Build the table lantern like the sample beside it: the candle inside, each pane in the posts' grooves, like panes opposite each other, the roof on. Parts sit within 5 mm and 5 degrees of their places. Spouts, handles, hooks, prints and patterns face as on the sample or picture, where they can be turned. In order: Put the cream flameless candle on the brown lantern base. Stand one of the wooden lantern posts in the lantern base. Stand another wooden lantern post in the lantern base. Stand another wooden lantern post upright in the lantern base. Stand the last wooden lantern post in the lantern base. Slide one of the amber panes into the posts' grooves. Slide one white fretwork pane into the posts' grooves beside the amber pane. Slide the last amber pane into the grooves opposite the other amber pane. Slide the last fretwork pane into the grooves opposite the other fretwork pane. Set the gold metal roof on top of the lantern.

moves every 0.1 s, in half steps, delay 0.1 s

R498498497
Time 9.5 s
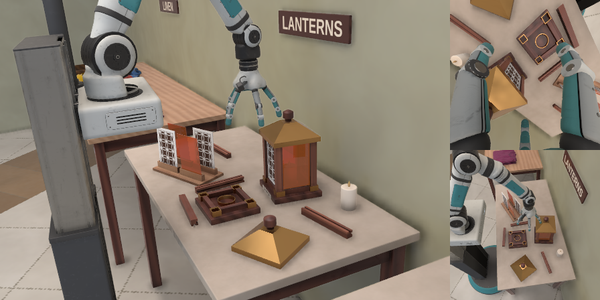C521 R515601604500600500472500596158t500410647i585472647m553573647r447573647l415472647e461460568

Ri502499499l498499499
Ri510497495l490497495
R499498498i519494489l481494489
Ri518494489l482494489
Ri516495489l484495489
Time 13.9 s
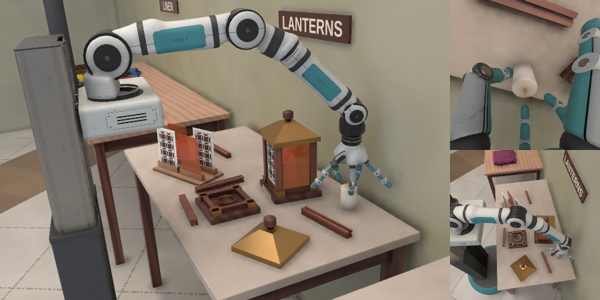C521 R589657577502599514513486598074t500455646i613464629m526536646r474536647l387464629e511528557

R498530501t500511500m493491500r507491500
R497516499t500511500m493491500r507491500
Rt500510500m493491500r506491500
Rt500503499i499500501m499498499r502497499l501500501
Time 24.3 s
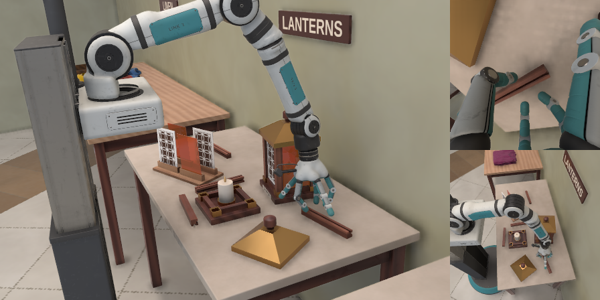C521 R558666564508599487584500554052t500466646i612464629m520527646r480527646l389464631e507513562

hold
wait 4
R497498499
hold
hold
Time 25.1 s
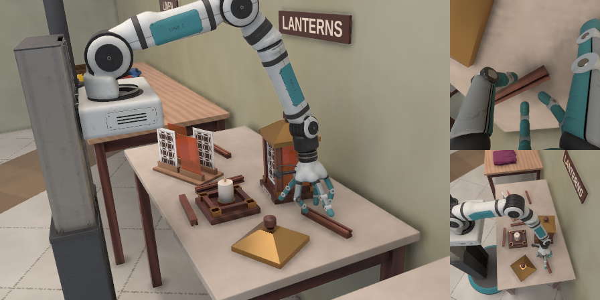C521 R558666564509599487584500554052t500466646i612464629m520527646r480527646l389464631e507514562

hold
R500516500t500502500m498498500r502498500
R502532499501500502500t500506500m496495500r504495500
R499534498t500509500m494493500r506493500
R499524498500500500500t500511500m494491500r507491500
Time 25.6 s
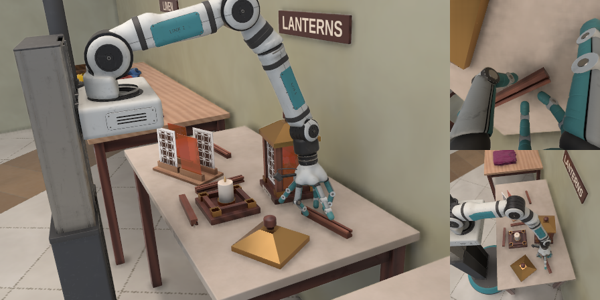C521 R559670564508599487584500554048t500468646i612464629m519525646r481526646l389464631e508517562

R499512498t500511500m493491500r507491500
Rt500511500m493491500r507490500
Rt500502499m498498499r502497499l499500499
Rt500508495i496501503m496493495r505493495l501500501
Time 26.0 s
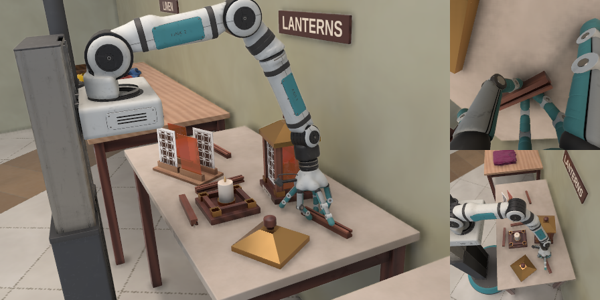C521 R559674564508599487584500554024t500481647i612464629m511516647r488516647l389464631e509520563

Rt500516489i494502505m493488491r508488490l503501503
Rt500520488i494502505m492486491r509486490l506502505
Ri494502505r506486492l507502506
Ri494502505m495487493r503487494l507502505
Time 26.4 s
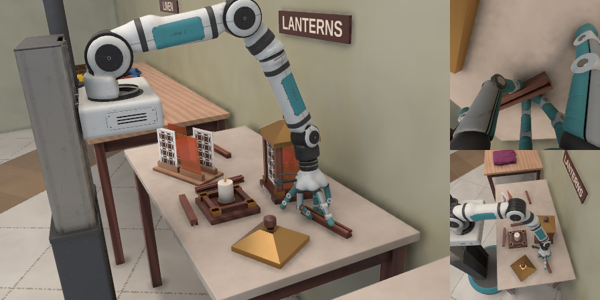C521 R559674564508599487584500554018t500482645i608465633m508514644r493515644l392465634e509520563

Ri494502504r502487494l506502504
Ri494502504l505502503
R499496498i494502504m496486492r502486493l506502504
R499480498i494502504m497486493l506502504
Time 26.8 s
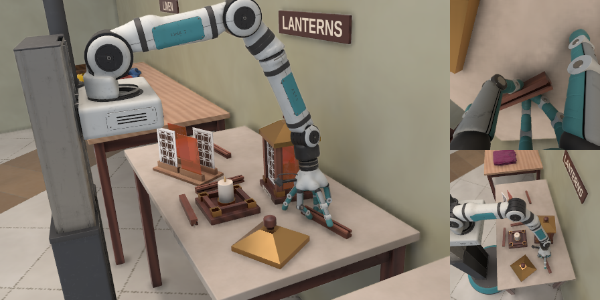C521 R559673564508599487584500554018t500482645i602467638m508514644r493514644l400468640e509520563

R499464498501502497500t500519488i493502504r501485493l506502503
R502456499506512494500i493502504l503501502
R502456499512524492500i493502504m498486493l502501501
R505458497515530490500i494502503r501485493l503501501
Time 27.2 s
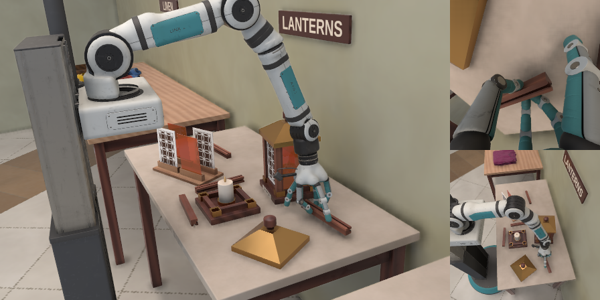C521 R559668564509599488585499553018t500482645i596469642m508514644r492514644l407470643e507514562

R508460497516530487500m499485493l501500500
R509460499516530484500r500485493l502500501
R510460501516532484500l502501501
R512460499514532486500
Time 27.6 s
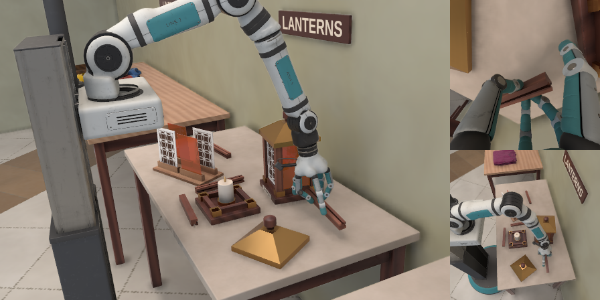C521 R561659565517598497594484529018t500482645i589471645m508514644r492514645l408470644e505506558

R512460499514532486500
R512460499516532484500m500485493r499485493
R512460499516530484500
R512460499517530486500
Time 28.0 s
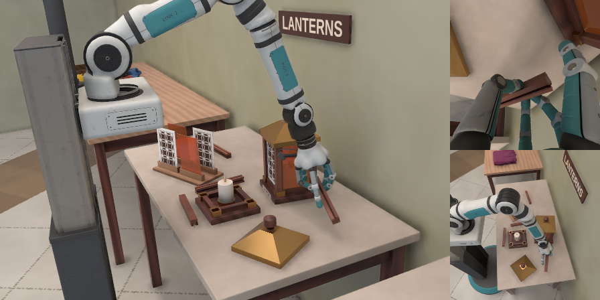C521 R564650565528596503596472503018t500481645i589471645m508514644r492514645l411471645e502498556

R510460501519530485500
R509462499520530487500m501485494
R511462498521530488500
R512460499521528488500r499485494
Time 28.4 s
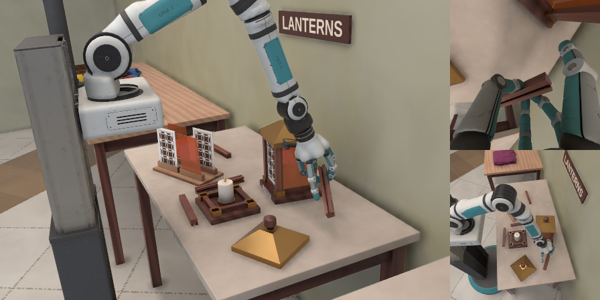C521 R567642565540591508590463476018t500481645i589471645m509514644r491513645l411471645e499492554

R513460501520528487500
R513460501520528484500
R512458499520528484500
R512456499519530485500t500520487m502485493r499485493
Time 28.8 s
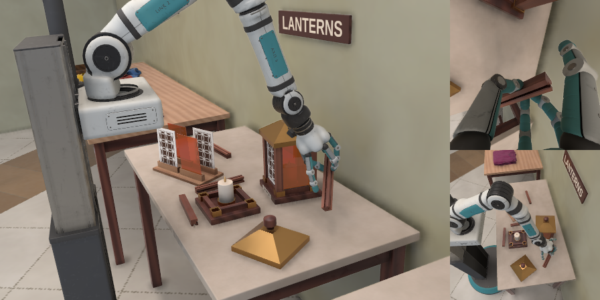C521 R570634566549586511580460454019t500481645i589471645m509513645r490514645l411471645e496487553

R510458501519530485500
R513456501518528483500
R513456501515528480500
R514454503513530479500
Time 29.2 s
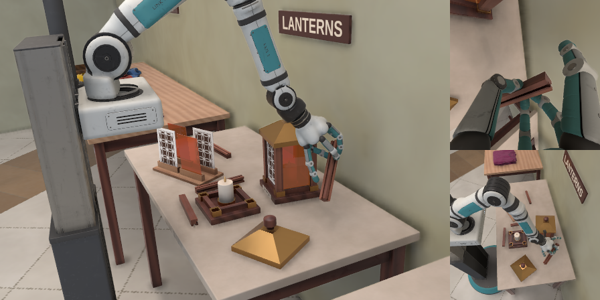C521 R573625566562578511562460432019t500481645i589471645m509513644r490513645l411471645e493482554

R513454501514530481500t500521487m503486495r499485494
R514452503513528479500
R516452502512530478500
R516452502512530478500
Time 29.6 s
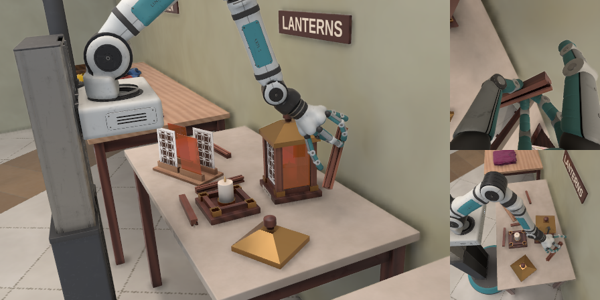C521 R577615566574567504539461417019t500481645i589471645m510513645r490513645l411471645e490479557

R514452503511528476500
R514452503509528477500
R516454502509530477500
R516452502508530476500
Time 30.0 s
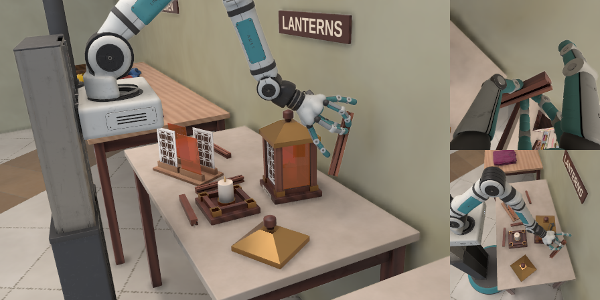C521 R581603567585552489510465407019t500481645i589471645m510513645r489513646l411471645e487478562

R515454504508530476500
R514454503509530477500
R516456502509528477500
R516456502508528476500
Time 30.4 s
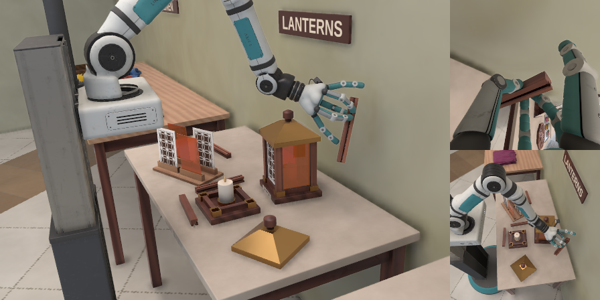C521 R585593567588538472483471406019t500481645i589471645m510513645r489513646l411471645e486478568

R516456502508530476500
R514456503509530477500
R514458503510530479500
R514458500510530479500
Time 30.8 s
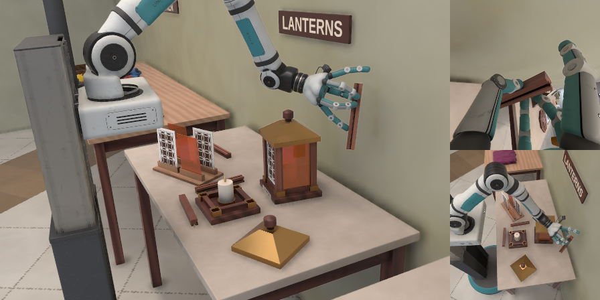C521 R589583568586525455458482411019t500481645i589471645m510513645r489513646l411471645e486481573

R513460501510528479500
R513466501509524482500
R510470501507518488500
R504482499503510493500
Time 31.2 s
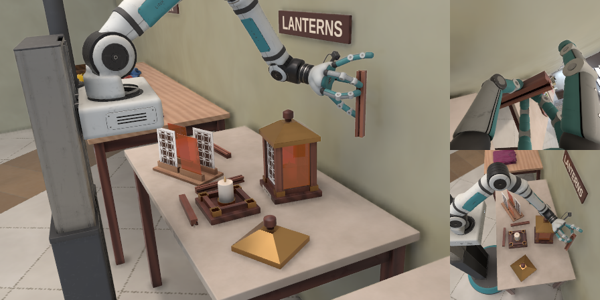C521 R592576568579518441441495420019t500481645i589471645m510513645r489513646l411471645e487484577

hold
hold
hold
hold
Rt500522486m503486494r499485493
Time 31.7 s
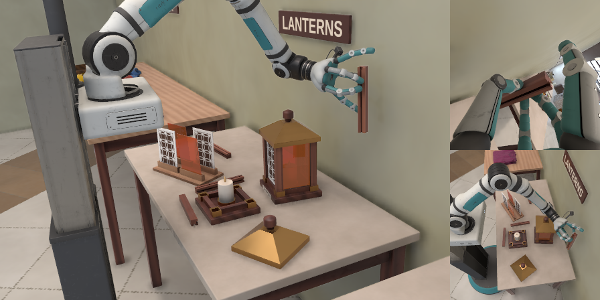C521 R593573568575515436436499424019t500481645i589471645m510513645r489513646l411471645e487485578

R498498494
hold
R499496496
hold
hold
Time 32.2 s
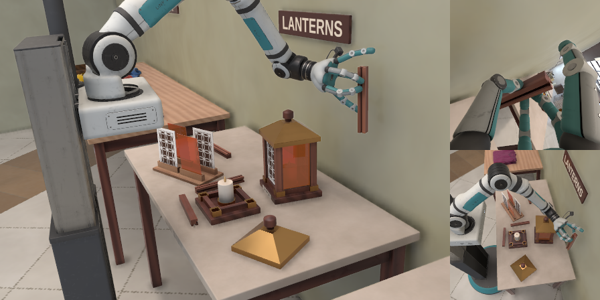C521 R593573568576515436436499423020t500481645i589471645m511513645r489513646l411471645e487485577

hold
B499502499
B496505497
B493510494
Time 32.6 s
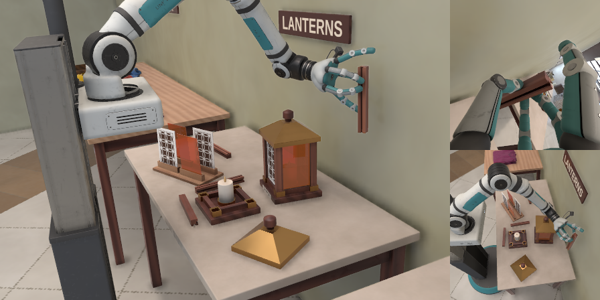C521 R593573568575516436435499424020t500481645i589471645m511513645r489513645l411471645e487485578

B490514492
B488518490
B486521488
B483525486
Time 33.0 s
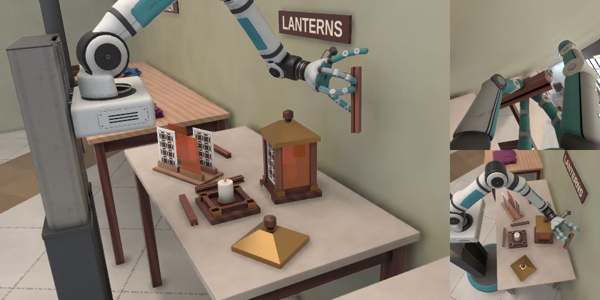C521 R587573568574515434433499425020t500481645i589471645m511513645r489513645l411471645e482484580

B481528484
B479531482
B477534481
B475537479
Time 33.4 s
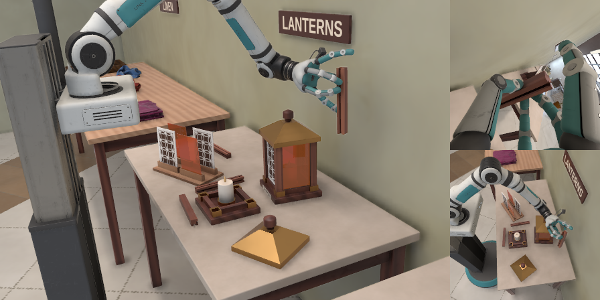C521 R576573569570516431430499429020t500481645i589471645m511513645r489513645l411471645e473484586

B473540478
B472542476
B471544475
B470545474
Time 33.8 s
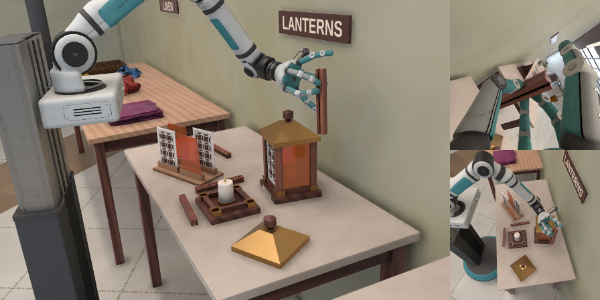C521 R562573571565515426425499434020t500481645i589471645m511513645r489513645l411471645e460484595

B469547474
B468548473
B468548472
B468549472
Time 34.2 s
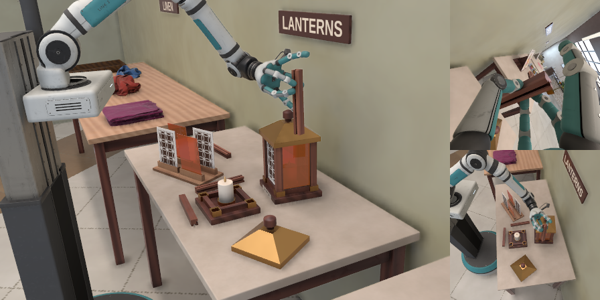C521 R545573575559515421420499440020t500481645i589471645m511513645r489513645l411471645e446485607

B467549473
B467548473
B468547473
B469547473
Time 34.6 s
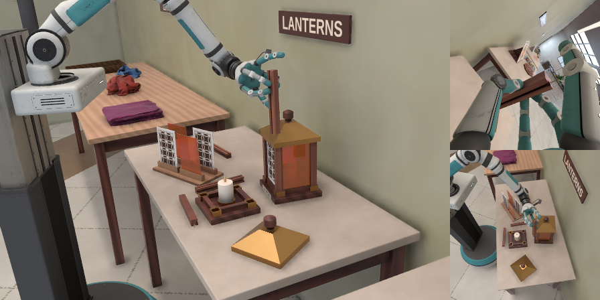C521 R528573580552515416415499447020t500481645i589471645m511513645r489513645l411471645e432485620

B470546474
B471544475
B472542477
B474539478
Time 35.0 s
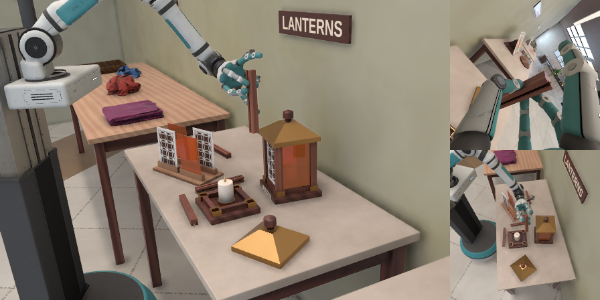C521 R513573586545515412411499454020t500481645i589471645m511513645r489513645l411471645e420485634

B475537479
B477534480
B479531482
B481528484
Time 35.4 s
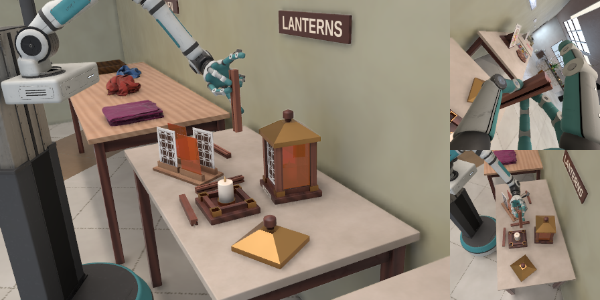C521 R502573591540515410409499459020t500481645i589471645m511513645r489513645l411471645e411485645

B483525486
B486521488
B488517490
Rt500522485m502487495 B491513492
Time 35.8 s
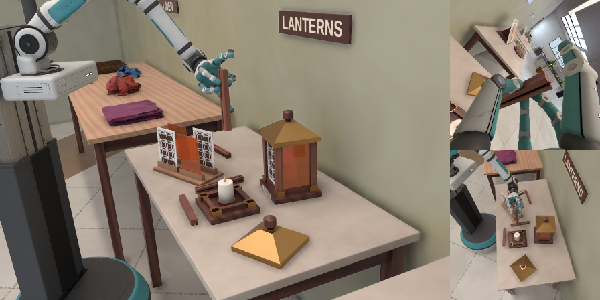C521 R493573596536515408407499463020t500481645i589471645m511513645r489513645l411471645e406485654

B493510495
B496506497
hold
hold
